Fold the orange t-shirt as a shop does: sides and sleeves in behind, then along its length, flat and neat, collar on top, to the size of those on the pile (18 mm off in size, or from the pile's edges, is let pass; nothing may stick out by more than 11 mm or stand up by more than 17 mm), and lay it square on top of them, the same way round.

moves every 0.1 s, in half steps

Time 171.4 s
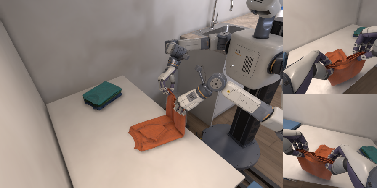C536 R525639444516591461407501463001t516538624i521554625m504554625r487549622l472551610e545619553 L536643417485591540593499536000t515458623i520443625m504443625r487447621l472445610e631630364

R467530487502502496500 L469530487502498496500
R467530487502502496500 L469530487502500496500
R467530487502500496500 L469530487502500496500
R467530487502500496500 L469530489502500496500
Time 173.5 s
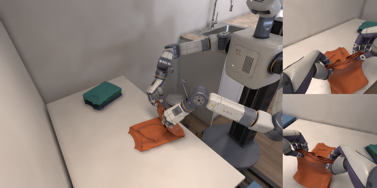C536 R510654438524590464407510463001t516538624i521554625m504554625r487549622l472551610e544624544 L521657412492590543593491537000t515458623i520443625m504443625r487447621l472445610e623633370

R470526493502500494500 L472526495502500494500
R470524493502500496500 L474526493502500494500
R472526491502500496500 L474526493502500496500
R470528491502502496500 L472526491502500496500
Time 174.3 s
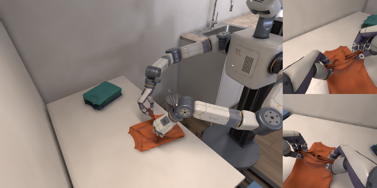C536 R498665435531589466409518464001t516538624i521554625m504554625r487549622l472551610e545627533 L510668409500589545592482536000t515458623i520443625m504443625r487447621l472445610e614634379

R474524493502500496500 L478522493502498496500
R474524493502500496500 L476520493502500496500
R474524493502500496500 L476520493502500496500
R474524491502500496500 L476520493500500496500
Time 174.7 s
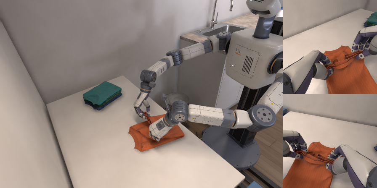C536 R493670433534588468409522464001t516538624i521554625m504554625r487549622l472551610e546628526 L505672408502588547591479536000t515458623i520443625m504443625r487447621l472445610e609634384

R474522491 L476518493500500496500
R476520493502502498500 L478518493502500496500
R478518493 L480516495
R480516493500500498500 L482514495
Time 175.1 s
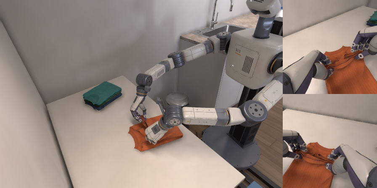C536 R488674432536588469410524464001t516538624i521554625m504554625r487549622l472551610e548628518 L501676406505588548590476535000t515458623i520443625m504443625r487447621l472445610e604633390

R482514493 L484510495
R482514495 L486510495
R484512495 L486510495
R486512495 L486508497
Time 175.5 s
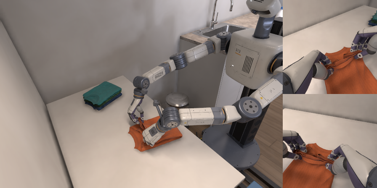C536 R484677430536588468410524464001t516538624i521554625m504554625r487549622l472551610e550626510 L498678405505588548590476535000t515458623i520443625m504443625r487447621l472445610e600631395

R492508498 L492506496
R496504500
hold
L500500500
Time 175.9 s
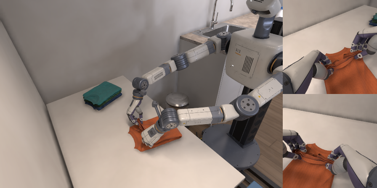C536 R483678430536588468410524464001t516538624i521554625m504554625r487549622l472551610e551626507 L497679405505588548590476536000t515458623i520443625m504443625r487447621l472445610e599631397

hold
hold
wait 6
R496500498500500504500 L496500498498500504500
R494502496498500508500 L492502498496500508500
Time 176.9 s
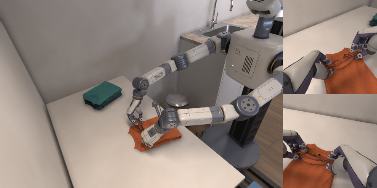C536 R482678430534588468409522464001t516538624i521554625m504554625r487549622l472551610e551626507 L496679405503588547591478536000t515458623i520443625m504443625r487447621l472445610e599631397

R492504496496500510500 L492502496496500508500
R492504496494500510500 L492502496496500510500
R490504496494500510500 L490502496496500510500
R490504496496500510500 L490502496496500510500
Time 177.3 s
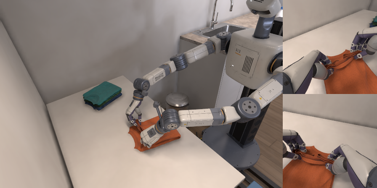C536 R480679429528590465408515463001t516538624i521554625m504554625r487549622l472551610e550628511 L494680404497590544592485536000t515458623i520443625m504443625r487447621l472445610e601633395

R490502496496500510500 L490502496496500510500
R492502496496500510500 L492502496496500510500
R492504496496500510500 L492504496496500510500
R492504496496500508500 L492502496496500510500
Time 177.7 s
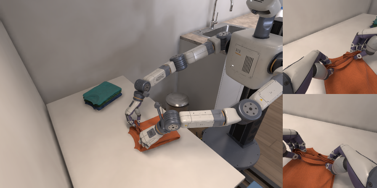C536 R478680428521590463407507463001t516538624i521554625m504554625r487549622l472551610e550630512 L492680403490590542593493537000t515458623i520443625m504443625r487447621l472445610e602634394

R494502498 L494502498
R498500500498500502500
hold
hold
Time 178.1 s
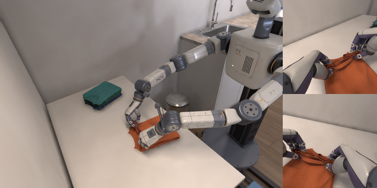C536 R478680428520590462407505463001t516538624i521554625m504554625r487549622l472551610e550631513 L491680403489590541593495537000t515458623i520443625m504443625r487447621l472445610e602635394

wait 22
Rt501516494r501500499
Rt500509497i500496499m500499499r500504500l500504500 Lt501494497i500504498m500501499r500497500l500497500
Rt500499500i500504500m500505500r500508500l500508500 Lt500504500i500498499m500497500r500492500l500494500
Rt499494500i500507500m500508500r500512500l500516501 Lt500510501i501495500m500495500r500491500l500491500
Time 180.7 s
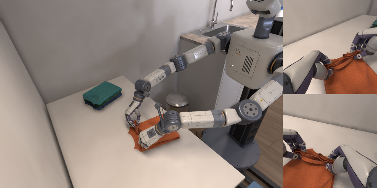C536 R478680428520590462407505463003t516538624i521556625m504556625r487553622l472554610e550631513 L491680403489590542593495537002t515459623i521442625m504442625r487444621l472443610e602635394

Rt499493501i500508500m500508500r500510500l500511500 Lt500511502i501495501m500495501r500493500
Rt499494500m500504500 Lm500497501l500495500
Rt500497500i500502500 Lt500503500
Rt500499500
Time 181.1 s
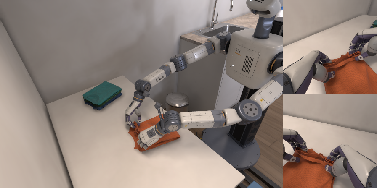C536 R478680428520590462407505463017t515531624i521563625m504563625r487563622l472565610e550631513 L491680403489590542593495537017t515470625i521438626m504437625r487438621l472435610e602635394

R498500500i500499500 L498500500t500499500
R494498498498500504500 L490498496498500504500
R490498496498500508500t500498500i500503500m500503500r500503500l500503500 L486496495494500508500t500502501i499497500m500497500r500497500l500497500
R492500498499500512500i500503500 L488498495492500510500t500503500
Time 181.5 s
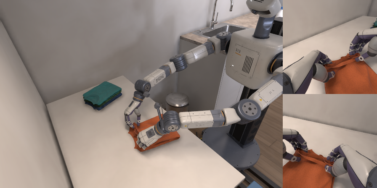C536 R477679428518591461407502463017t515530624i521563625m504563625r487563622l472566610e550631513 L489680402486591540593498537017t515469625i521437626m504437626r487437621l472434610e601635395

R494500498499500516500t500495500i500505500m500505500r500506500l500505500e493504522 L492500498491500512500t500505500i500495500m500495500r500494500l500495500
R496500496499500518500i500504500 L494500498491500514500
R494498496497500520500t500494500i500506500m500506500r500506500l500506500 L492498498489500517500t500506500i500494500m500494500r500494500l500494500e513508481
R492498494497502520500i500504500m500504500 L490498496489498517500m500496500
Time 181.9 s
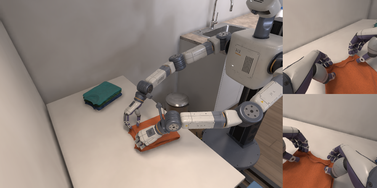C536 R475679427506592460408490463028t515525624i521569625m504569625r487570622l472571610e549632517 L487680402478591534593509536028t515474625i521432626m504431626r487431621l472429610e604637393

R486498495497502518500t500494500i500506500m500506500r500505500l500506500 L486498495489498517500t500506500i500494500m500494500r500494500l501494500
R482498491499500516500i500504500 L482500495491500514500
R480500491499500516500t500494500i500505500m500505500r500505500l500505500 L480498493491500512500t500506500i500495500m500495500r500495500l500495500
R477498489501502514500 L478498493490498510500t500504500
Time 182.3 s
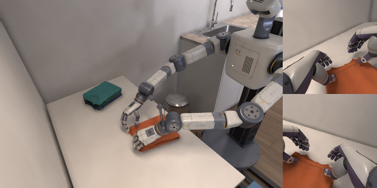C536 R471679425495591459409478464040t515519624i521575625m504575625r487575622l472577610e549633517 L484679400468591527591522536040t515481625i521425626m504425626r487424622l473423610e604638393

R478498491500502510500 L478496493492498508500
R480496491498500508500 L478496491494500506500
R482496495498500506500 L482494491
R486490495 L486492495
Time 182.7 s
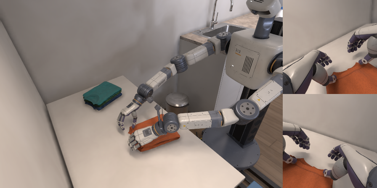C536 R467678424489590459411473464045t514517624i521577625m504577625r487577622l472579610e551632511 L479678398464590523590527535045t515483625i521423626m504423626r487423621l472421610e601636397

R488480497 L490482496
R494468496 L492470498
R498458500 L498456498
R506446502 L506446504
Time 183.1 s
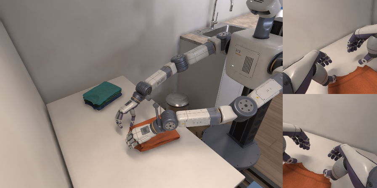C536 R465672423489590459411472464045t514517624i521577625m504577625r487577622l472579610e551629510 L477673398464590523590527535045t515483625i521423626m504423626r487423621l472421610e599633398

R508444506 L510444502
R508464502 L508464502
hold
L498502502500500500500
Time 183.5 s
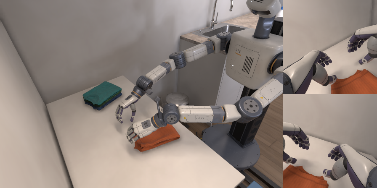C536 R466665423488590459411472465045t514517624i521577625m504577625r487577622l472579610e549627514 L479665398464590522590527535045t515483625i521423626m504423626r487423621l472421610e601631394

hold
hold
hold
hold
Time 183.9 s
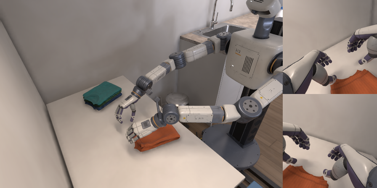C536 R466665423489590459411472465045t514517624i521577625m504577625r487577622l472579610e549627514 L479665398464590522590527535045t515483625i521423626m504423626r487423621l472421610e601631394

R500500500
hold
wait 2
Lt506497500i500495500m500499500
Lt533481497i501481499m500486502r500494501l500499499
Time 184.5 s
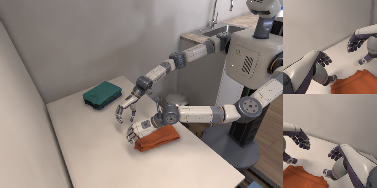C536 R466665423489590459411472464045t514517624i521577625m504577625r487577622l472579610e549627514 L479665398464590522590527535045t519482625i521420626m504422626r487423622l472421610e601631394

Lt551459484i504455488m500460500r499474500l498493498
Lt546441467i505447478m501440488r497455492l492475491
Lt515435455i504461479m501443477r496444477l490464482
Lt490449463i502481486m501467481r497465482l492471483
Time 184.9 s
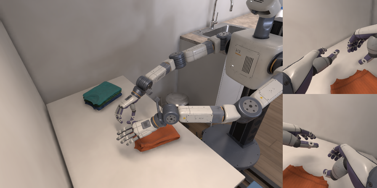C536 R466665423489590459411472464045t514517624i521577625m504577625r487577622l472579610e549627514 L479665398464590522590527535039t570415587i526365605m504357612r484368609l464391597e601631394

Lt485471478i501491491m500487489r499483488l495481485
Li501493493m500494493r499493494l498491492
Lt495498500r500495495l498495495
Rt507503501i500505500m500501500 Lr500495495
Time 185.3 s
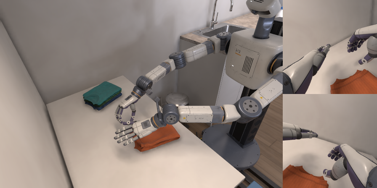C536 R466665423489590459411472464045t515517624i521577625m504577625r487577622l472579610e549627514 L479665398464590522590527535029t557396574i527357597m504348603r483357600l460377586e601631394

Rt531518498i501523498m500512502r500506500l500501499 Lt498500501i500499499
Rt550540485i503545489m500536502r499518500l498507498 Ll500501500
Rt547559467i505552479m500564485r497548490l492526491
Rt518565456i504539478m500557479r496553483l490534485 Ll500501500
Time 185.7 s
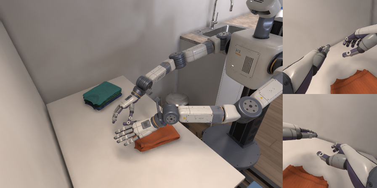C536 R466665423489590459411472464049t571563604i525627611m504628622r485611619l467596605e549627514 L479665398464590522590527535029t556396575i527357597m504347602r483355597l461380589e601631394

Rt489553462m500533482r497539482l491531481 Ll500497496
Rt488527479i501509492m500511491r499517488l496516487
Rt492509493i501506494m500508492r499510491
Rt494503499r499508493l499505495
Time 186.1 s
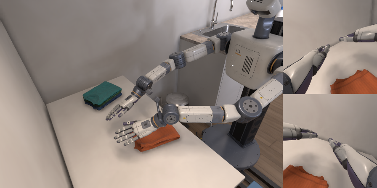C536 R466665423489590459411472464030t560602574i527642598m504651605r483642601l461619589e549627514 L479665398464590522590527535029t556396575i527357597m504347602r483355597l461379588e601631394

R504504504502500502500t495502500 L506504500
R512510507502498504500r500501498e493500528 L516508501496502500500
R523516513504498504500 L526516503492502500500
R531520517506496506500r501500500 L532520507492504502500
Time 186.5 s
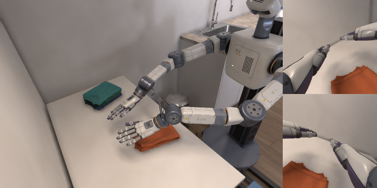C536 R469667425487591460412471463030t556604574i527644597m504654602r483642601l460623585e547627519 L482667399463591519590529533029t556396575i527357597m504347602r483355597l461379588e604633391

R537526518506494508500r500499500 L536526508490504502500e534520462
R539530520506494508500r500499500 L540530506490506500500
R541534522508494508500 L542534508488506501500
R541538522508494510500r499505494 L544538508488506501500
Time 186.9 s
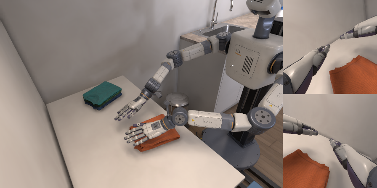C536 R477673430482592465415468458030t556604574i527644597m504654602r483639605l460623585e546631529 L491674400463592513591532527029t556396575i527357597m504347602r483355597l461379588e611638383

R543542522508494510500 L544542508486506503500
R541544522510494510500 L542542506486506503500
R539546520510494510500 L540546506488506501500
R537550518508494510500r500503496 L536548506488506501500
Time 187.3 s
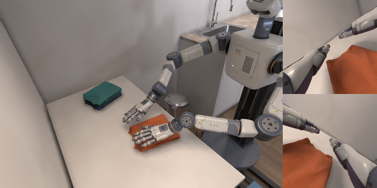C536 R485683435477592470420464452030t556604574i527644597m504654602r482642601l460623585e547637537 L499683401462592506591536520029t556396575i527357597m504347602r483355597l461379588e619644379

R531552517508494510500e509524522 L532552507486506501500
R525550513508494510500r500499500 L526550507486506501500
R521548511508494510500r500503496 L518548503488506501500
R514548507508494508500 L512546503490506500500
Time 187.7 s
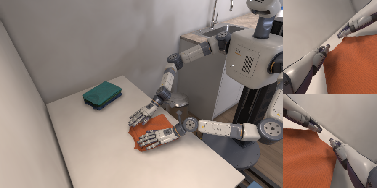C536 R490693438471592474425462447030t556604574i527644597m504654602r483641603l460623585e550643540 L504693402462592499592538513029t556396575i527357597m504347602r483355597l461379588e623650378

R508540504506496506500 L508540504492504502500
R506536502504496504500 L506536504494504500500
R502522500502498504500 L502522500496502500500
R500512500
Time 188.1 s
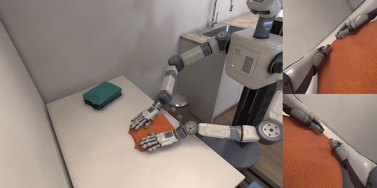C536 R491699438469592476427461444030t556604574i527644597m504654602r483642601l460623585e551647540 L505699403461592496592539509029t556396575i527357597m504347602r483355597l461379588e624653380

R500502500 L500502500
hold
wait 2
R500502500 L500502500
R500506500 L500506500
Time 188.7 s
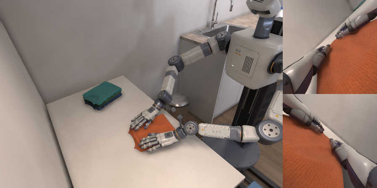C536 R491699438469592476427461444030t556604574i527644597m504654602r483642601l460623585e551647540 L505699402461592496592539509029t556396575i527357597m504347602r483355597l461379588e625654380

R500508500 L500508500
R500508500 L500508500
R502506500 L502506500
R502508500 L502506500
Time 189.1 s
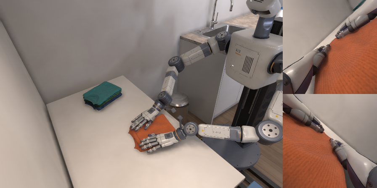C536 R491701438469592476427461444030t556604574i527644597m504654602r483642601l460623585e552648540 L505701403461592497592539509029t556396575i527357597m504347602r483355597l461379588e625654381

R502508500 L500508500
R500508500 L500508500
R500506500 L500508500
R500508500r500499500 L502508500
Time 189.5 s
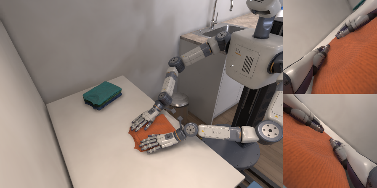C536 R491702438469592476427461444030t556604574i527644597m504654602r483642601l460623585e552649540 L505702402461592496591539509029t555396574i527356597m504347602r483355597l461379588e625655381

R500508500r500503495 L502510500
R500508500r499504494 L500508500
R500510500r499505493 L500508500
Rr500501497 Lm500500501
